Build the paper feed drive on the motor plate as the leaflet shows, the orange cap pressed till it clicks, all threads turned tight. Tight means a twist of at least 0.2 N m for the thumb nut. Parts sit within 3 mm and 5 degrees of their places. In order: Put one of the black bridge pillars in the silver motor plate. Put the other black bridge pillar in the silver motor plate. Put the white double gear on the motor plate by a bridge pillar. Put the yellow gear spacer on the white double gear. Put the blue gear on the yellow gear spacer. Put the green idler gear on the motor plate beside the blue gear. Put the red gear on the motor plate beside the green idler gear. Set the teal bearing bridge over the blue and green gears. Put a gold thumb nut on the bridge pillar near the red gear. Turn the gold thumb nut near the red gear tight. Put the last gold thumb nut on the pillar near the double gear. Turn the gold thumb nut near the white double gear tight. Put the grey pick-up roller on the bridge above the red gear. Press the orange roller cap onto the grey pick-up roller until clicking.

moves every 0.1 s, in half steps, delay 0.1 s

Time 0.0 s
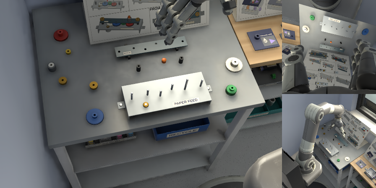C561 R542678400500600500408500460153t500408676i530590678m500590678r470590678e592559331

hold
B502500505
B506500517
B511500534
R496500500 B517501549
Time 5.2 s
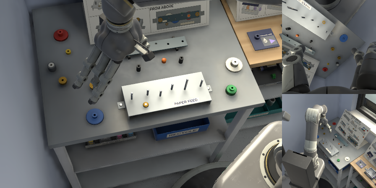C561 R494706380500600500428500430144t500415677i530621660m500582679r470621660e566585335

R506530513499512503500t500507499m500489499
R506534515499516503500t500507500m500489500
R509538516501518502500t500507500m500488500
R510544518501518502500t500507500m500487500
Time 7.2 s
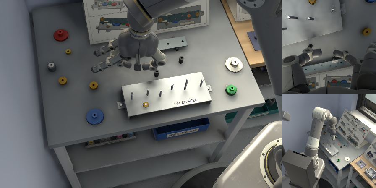C561 R505740404496600500401496510030t500469657i530621660m500522660r470621660e552598353

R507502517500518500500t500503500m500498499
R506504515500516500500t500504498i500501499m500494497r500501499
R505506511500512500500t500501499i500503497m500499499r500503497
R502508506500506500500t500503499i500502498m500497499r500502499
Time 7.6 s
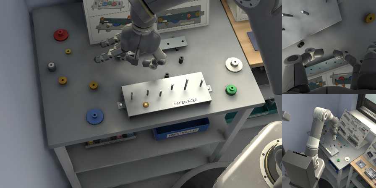C561 R507741408496600501403496525023t500474658i530621660m500520659r470621660e551599354

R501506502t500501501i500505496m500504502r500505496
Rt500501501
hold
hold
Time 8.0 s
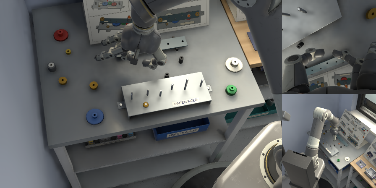C561 R507742409496600501404496528022t500475658i530623659m500521660r470624658e551600355

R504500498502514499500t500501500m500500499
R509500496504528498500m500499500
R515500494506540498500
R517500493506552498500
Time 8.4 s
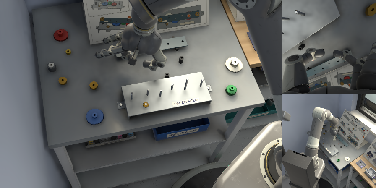C561 R508742408497600502408496538023t500476658i530625657m500522660r470625657e550599353

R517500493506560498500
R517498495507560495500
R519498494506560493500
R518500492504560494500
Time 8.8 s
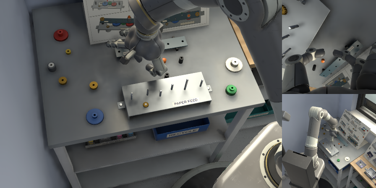C561 R512742407501600507432495573022t500476658i530625657m500521660r470625657e546599347

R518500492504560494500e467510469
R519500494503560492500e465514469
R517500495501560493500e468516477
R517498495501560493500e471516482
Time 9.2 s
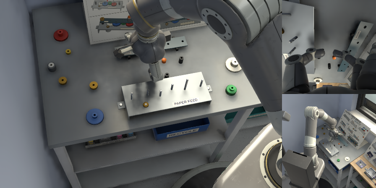C561 R516742405509599507472495596022t500476658i530625657m500521660r470625657e539600340

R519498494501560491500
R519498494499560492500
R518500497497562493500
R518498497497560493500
